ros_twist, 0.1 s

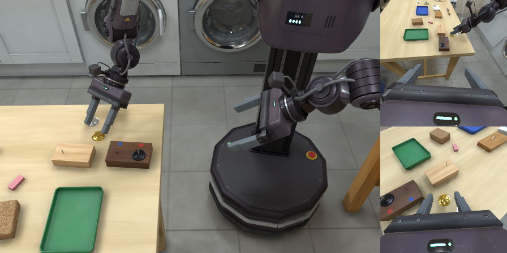R 398 -543 43, 68 -28 -68, -39 -92 0, 54. L 459 -155 182, 0 -80 -60, -100 0 0, 110. Camera 1031 -148 812, -65 -13 -75, -19 98 -1

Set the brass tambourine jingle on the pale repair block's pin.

right_twist: {linear: {x: 0.006, y: -0.004, z: 0.001}, angular: {x: 0.00, y: 0.01, z: 0.02}}
right_gripper: {position: 0.054}
left_twist: {linear: {x: 0.000, y: 0.000, z: 0.000}, angular: {x: 0.00, y: 0.00, z: 0.00}}
left_gripper: {position: 0.110}
